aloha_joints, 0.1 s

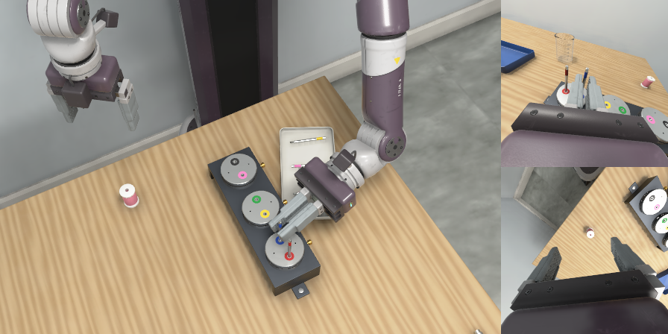R joints 24 9 40 103 1 28 2, 360 -320 213, 0 0 -100, 44 90 0, 94. L joints -10 73 45 33 -67 -63 -153, 580 -87 97, 38 -90 -22, -92 -39 0, 12. Torso joints 799. Camera 1004 -222 983, -53 11 -84, 27 96 -4
[-0.171, 1.266, 0.787, 0.578, -1.161, -1.107, -2.665, 0.13, 0.417, 0.151, 0.693, 1.802, 0.010, 0.492, 0.033, 1.00, 0.799]

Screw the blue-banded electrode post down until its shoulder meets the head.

[-0.204, 1.297, 0.756, 0.554, -1.135, -1.090, -2.648, 0.13, 0.418, 0.152, 0.693, 1.801, 0.010, 0.493, 0.032, 1.00, 0.799]
